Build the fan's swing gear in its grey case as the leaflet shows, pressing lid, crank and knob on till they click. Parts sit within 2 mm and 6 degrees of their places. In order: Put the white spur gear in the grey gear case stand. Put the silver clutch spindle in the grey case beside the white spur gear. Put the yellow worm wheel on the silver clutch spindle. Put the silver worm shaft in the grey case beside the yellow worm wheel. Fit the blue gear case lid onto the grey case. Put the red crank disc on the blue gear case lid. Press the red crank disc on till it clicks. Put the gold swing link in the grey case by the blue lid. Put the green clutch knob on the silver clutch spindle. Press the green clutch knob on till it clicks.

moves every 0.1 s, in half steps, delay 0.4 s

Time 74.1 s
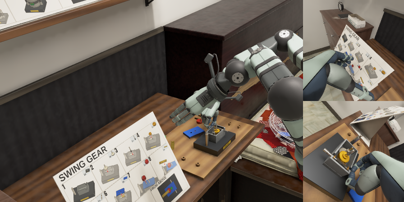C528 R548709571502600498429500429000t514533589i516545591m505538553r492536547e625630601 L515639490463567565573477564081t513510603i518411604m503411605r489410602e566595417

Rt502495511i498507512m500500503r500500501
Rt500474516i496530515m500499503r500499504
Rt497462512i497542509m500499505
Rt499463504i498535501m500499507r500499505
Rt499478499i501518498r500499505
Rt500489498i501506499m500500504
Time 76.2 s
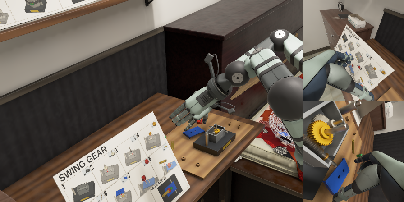C528 R532711580478591536415500448060t513490603i513589604m505536562r492534556e618628597 L515639490463567565573477564081t513510603i518411604m503411605r489410602e566595417

R504516500
R505534502500498500500e495528507
R504536500
R503524501
R502512499
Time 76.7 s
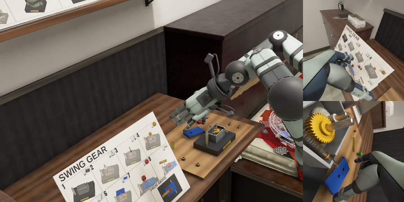C528 R531711580477590537414500448060t513490603i513589604m505536562r492534556e618629597 L515639490463567565573477564081t513510603i518411604m503411605r489410602e566595417

hold
hold
hold
Rt500501500i500499500
Rt500505501i500496501
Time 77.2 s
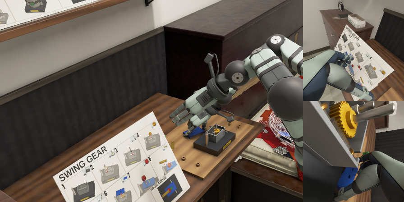C528 R532718580477590537415500447060t513490603i513589604m505536562r492534556e617633598 L515639490463567565573477564081t513510603i518411604m503411605r489410602e566595417

Ri500495501
Rt500507501i500493501
hold
Rt500507501i500494501r500500499
Rt500511502i500491502m500500498r500500498
Rt500515503i500487503m500500497r500500497
hold
Rt501515502i500486502m500500497r500500498
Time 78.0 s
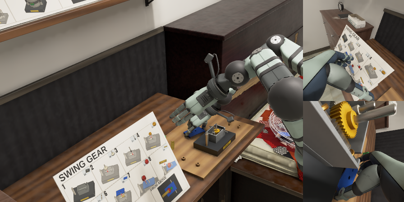C528 R532718580477590537415500447054t513494604i513583605m505536562r492534556e617633598 L515639490463567565573477564081t513510603i518411604m503411605r489410602e566595417

Rm500500497r500500498
Rr500500498
hold
R502496499m500500497r500500498
R503482498500496500500
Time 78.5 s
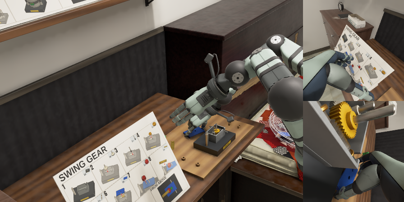C528 R532718580477590537415500447052t512495604i512583605m505536557r492534551e617633598 L515639490463567565573477564081t513510603i518411604m503411605r489410602e566595417

R508464493500492500500
R519444485500486500500m500501498r500501498
R533430472500482500500
R545424461500478500500
R550428454500476500500e550464506
R552438450500476500500r500501499
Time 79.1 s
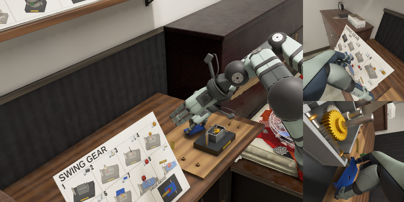C528 R533712578475590535418500443052t513495604i512583605m505537554r492534549e620629598 L515639490463567565573477564081t513510603i518411604m503411605r489410602e566595417

R554448449500478500500
R551466453500480500500
R544484457500484500500
R532506471499488498500
R516520484
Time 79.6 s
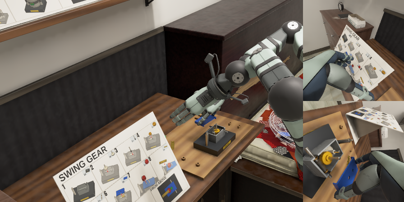C528 R545694567468590530431500427053t513495604i512583605m505537553r492536547e633619599 L515639490463567565573477564081t513510603i518411604m503411605r489410602e566595417

R506518494498498501500
hold
R502498499500498500500
R503498498
R502498499500500500500
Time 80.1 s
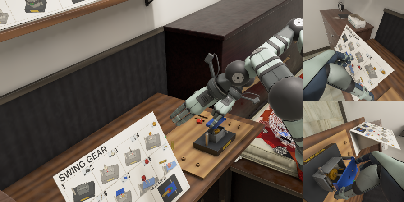C528 R552695560466590526438499421053t513495604i512583605m505537553r492536547e635619600 L515639490463567565573477564081t513510603i518411604m503411605r489410602e566595417

hold
R499502498501500502500
R499506498
R501508497501500502500
R501510497499502503500
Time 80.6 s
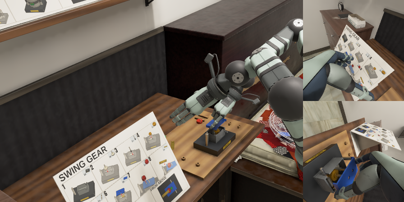C528 R552695560466590526439499421053t513495604i512583605m505537553r492536547e636619600 L515639490463567565573477564081t513510603i518411604m503411605r489410602e566595417

R502510499
R503510501498500501500
R503510501497500502500
R502510499
R502510499497500504500
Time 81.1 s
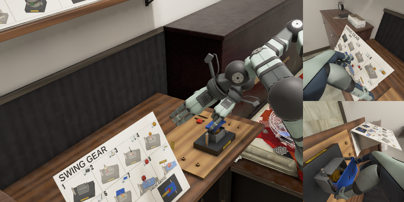C528 R552698559465590526438498421053t513495604i512583605m505537553r492536547e634620600 L515639490463567565573477564081t513510603i518411604m503411605r489410602e566595417

R502508499t499515501i501486501
R503506501
R503504501
R503504501
R502504499
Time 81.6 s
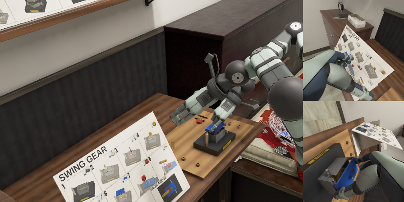C528 R552701560463590524438495421053t513495604i512583605m505537553r492536547e635623602 L515639490463567565573477564081t513510603i518411604m503411605r489410602e566595417

R501504497
Rt501514502
R501502497502500499500
R501502497504500495500
R501504497504500495500
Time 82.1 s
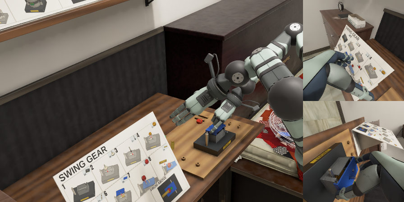C528 R552702560463590524438495421052t511495604i513583605m505537553r492536547e634624602 L515639490463567565573477564081t513510603i518411604m503411605r489410602e566595417

R502504499503500498500
hold
R502500499
hold
hold
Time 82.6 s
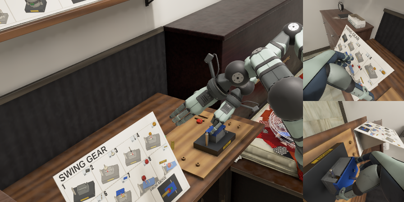C528 R551703560465590526438499421053t512495604i513583605m505537553r492536547e632623601 L515639490463567565573477564081t513510603i518411604m503411605r489410602e566595417

R502502499t503526501i501475501m500500501r500500501
R502506499t503541497i502460497
R504512500t504548494i503454494
R504516500t504548493i504453493
R504520500m500500499r500500499
R503524501
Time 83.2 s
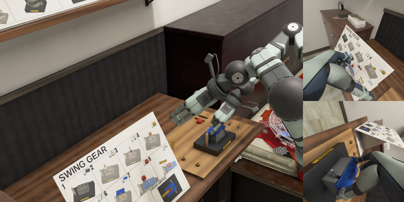C528 R551704560465590527438499421052t512495604i513582605m505537553r492536547e632623601 L515639490463567565573477564081t513510603i518411604m503411605r489410602e566595417

R504528502
R505528502
R504530500
R503530501t506547493
R504532502
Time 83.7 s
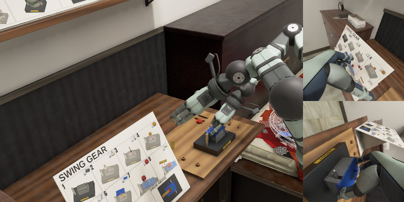C528 R552705560464589527438498422051t510497604i512582605m505537553r492536547e632624601 L516638490463567565573477564081t513510603i518411604m503411605r489410602e566595417

hold
hold
R503530501
hold
hold
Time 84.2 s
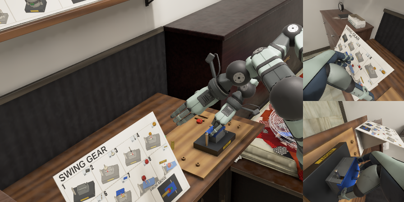C528 R552705560463589527438498422050t507497604i511583604m505537553r492536547e632625602 L516638490463567565573477564081t513510603i518411604m503411605r489410602e566595417

R499506498t503524501i502475502
R496488497t501500500i500499500
R496486497t499500500i500501500
R498486497502498499500t498500500
R500480496t497501500i499501500
R503474496t498501500i500501500
R502472499t499498500i500505499
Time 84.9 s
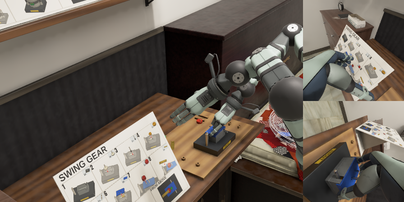C528 R552705560465590527438499422053t510495604i511584604m505537553r492536547e632623601 L515639491464567565573477565081t513510603i518411604m503411605r489410602e566595417

R502474499t502496500i501504500m500499504r500499504
R502484499t504496500m500500505r500498505
R502492499t505498500i502499501m500500505r500498506
Rm500500505r500499505
Rt502500500m500500505
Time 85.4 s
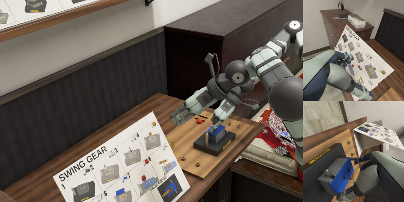C528 R551699559465590527438500421057t507493603i511588604m505537553r492536547e633619599 L515639490463567565573477564081t513510603i518411604m503411605r489410602e566595417

R501500502499502498500t501501501i500498501r500500502
R498498513494512494500t501504501i500495501m500500502
R494494526489524488500t501508501i500491501
R489496538484534484500t500511501i500490501
R487500546479538482500t500510500i500490500
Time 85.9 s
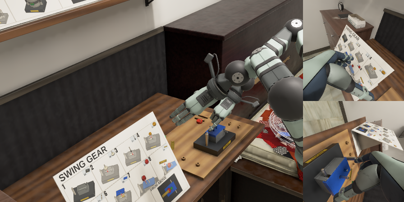C528 R551698559465590527438500421060t512490603i513588604m505537561r492534555e634619599 L515639490463567565573477564081t513510603i518411604m503411605r489410602e566595417

R486506552476542482500i500490500
R486508556474546482500t500505499i500489500
R486510556473546485500t500507500i500496500e498524513
R488510555470546487500t500510500i500496500
R489512557469546490500t500503500i500497500
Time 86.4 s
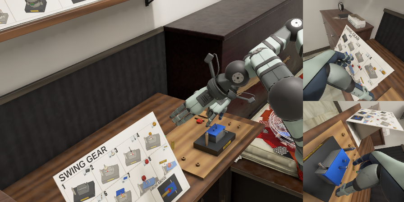C528 R549697568483596521420499440041t513502605i513575606m505537562r492533555e633619599 L515639490463567565573477564081t513510603i518411604m503411605r489410602e566595417

R490512556470546492500t500505500i500492499m500500498r500501498
R490514556469546494500t500499500i500498500m500500501r500500501
R489514554467546498500t500503500m500500501r500500501
R491516553469546502500m500500501
R493520552470546503500
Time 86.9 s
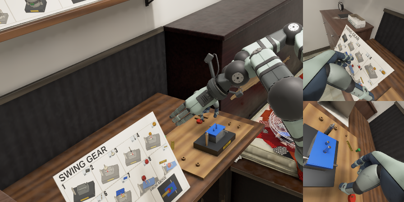C528 R546701582500600497402500478028t513510605i513566606m505537562r492534555e633625602 L515639490463567565573477564081t513510603i518411604m503411605r489410602e566595417

R493520548472542507500
R494522542474538508500
R495524532481530506500
R499526523487522505500
R500516512
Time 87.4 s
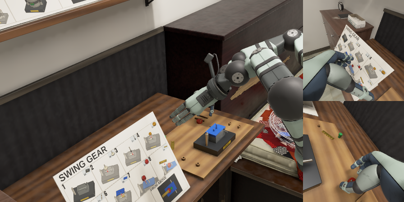C528 R543705596494595470402500520025t513513605i513565606m505537562r492534556e636634606 L515639490463567565573477564081t513510603i518411604m503411605r489410602e566595417

R499506503498504501500
hold
hold
hold
hold
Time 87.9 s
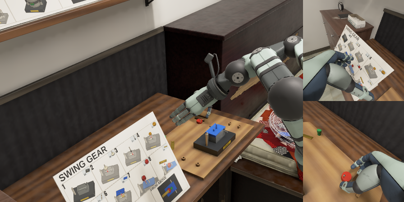C528 R542711602483590460408500539025t513513605i513565606m505537562r492534556e638639608 L515639491463567565573477564081t513510603i518411604m503411605r489410602e566595417

R496514500
R491530500
R493534499
R497526499
R502514499
hold
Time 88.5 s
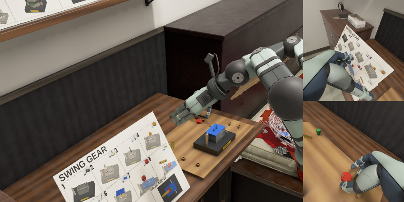C528 R541713602483590460408500540025t513513605i513565606m505537562r492534556e636641608 L516639490463567565573477564081t513510603i518411604m503411605r489410602e566595417

hold
hold
hold
hold
Rt500504500i500496500
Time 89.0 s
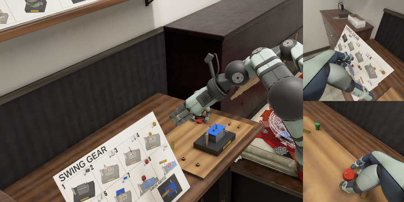C528 R540718602483590460408500540024t513514605i513565606m505537562r492534556e635643608 L516639490463567565573477564081t513510603i518411604m503411605r489410602e566595417

Rt500505500i500495500
Ri500494500
Rt499505500i500494500
Rt499505500i500494500
Rt499505500i500494500
Rt499506500i500494500
Rt499504499i500497499
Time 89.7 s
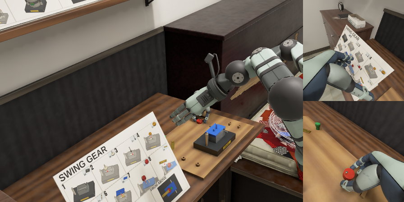C528 R540718602483590460408500540019t513517605i513560606m505537562r492534556e635643608 L515639490463567565573477564081t513510603i518411604m503411605r489410602e566595417

Rt500508498i501493498m500500499r500500498
Rt500511497i501491497m500500497
Rt500510498i501492498r500500497
Rt500506499i501495499m500500497
Rt500505499i501496499m500500497r500500498
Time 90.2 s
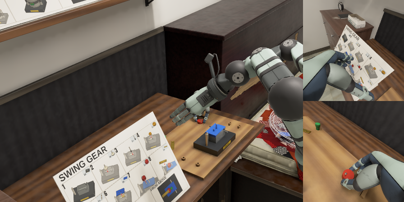C528 R540718602483590460408500540014t513519605i512555606m505537562r492534556e635643608 L515639490463567565573477564081t513510603i518411604m503411605r489410602e566595417

Rr500500498
Rt499505499r500501498
R502490495500504500500
R504472486500512500500
R507454471499524503500e517484502
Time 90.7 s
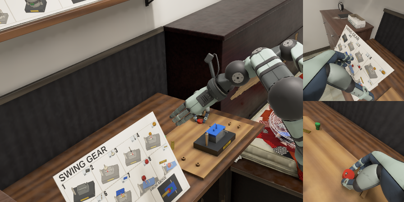C528 R540718602483590460408500540013t514520605i513555606m505537558r492534552e635643608 L515639490463567565573477564081t513510603i518411604m503411605r489410602e566595417

R514444451500536500500
R517440433500546500500
R520436417500554500500
R521440410499556498500t501505499i500494498
R521444410499556498500t502506499i501493498m500500499e418432445
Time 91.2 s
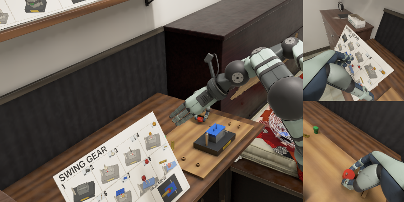C528 R541712598478590462414500551013t512520605i513555606m505537557r492535551e638639608 L515639491463567565573477564081t513510603i518411604m503411605r489410602e566595417

R521450408499556498500t502508498i501492498m500500498r500500499
R522458405500554500500t501509498i501492498r500501498e390412383
R521470408500552500500m500500498e399406353
R520492417500548500500i501491498m500500498r500501498e415426346
R516510436499540498500e435456364
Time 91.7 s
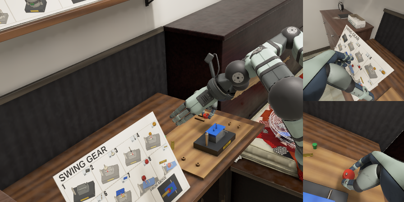C528 R545696578463590476447501585013t513520605i513555605m505537557r492535551e623622597 L515639490463567565573477565081t513510603i518411604m503411605r489410602e566595417

R511528462499526498500t500506499i501494499m500501499e456484405
R507530484499514498500t500504499i501495499e473498444
R505518497m500500502r500499502e488502475
R503504501500502500500
Rm500499503
